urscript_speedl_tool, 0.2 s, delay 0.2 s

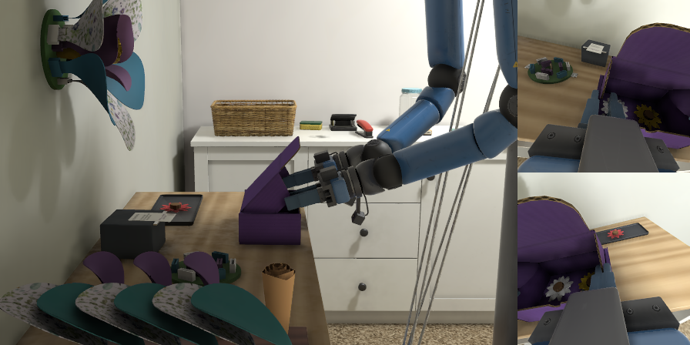R 72 377 1617, -95 30 5, 6 2 100, 2. L 69 377 1426, -96 29 1, 1 -2 100, 20. Base. Camera 1253, 0 21 98, 100 0 0

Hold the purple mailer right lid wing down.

speedl(in_tool([0.000, 0.000, 0.000, 0.00, 0.00, 0.00]), a=5) # right
rq_move(246) # right
speedl(in_tool([0.025, 0.016, -0.089, -0.08, -0.08, 0.20]), a=5) # left
rq_move(200) # left
set_base([0.000, 0.000, 0.00])
